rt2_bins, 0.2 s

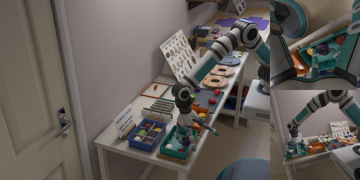R 348 453 76, -22 -6 -97, 97 7 -23, 120, tips 0 -119 127, 112 -36 129, 35 49 147, -15 21 156, -112 -36 129. Base. Camera -2 1631 988, 43 -77 -47, -89 -46 -6

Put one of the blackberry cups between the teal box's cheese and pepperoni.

0 128 128 118 128 128 128 65 128 128 128 128 128 128 128 128 128 128 128 128 128 128 128 128 128 128
